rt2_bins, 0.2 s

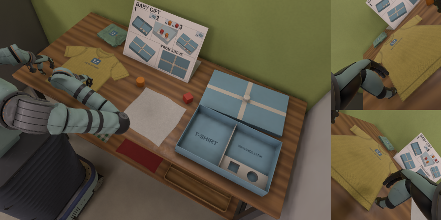R 373 -111 69, 0 0 -100, 100 0 0, 37, tips 13 16 104, 18 65 105, 4 67 105. L 374 119 67, 0 0 -100, -100 1 0, 37, tips 13 -16 104, 18 -65 105, 4 -67 105. Base. Camera -109 -740 994, 51 21 -83, 47 -88 7

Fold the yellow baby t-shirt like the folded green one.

0 128 128 119 128 128 128 159 128 126 128 128 128 128 128 128 128 127 128 119 128 128 128 159 128 129 128 128 128 128 128 128 128 128 128 128
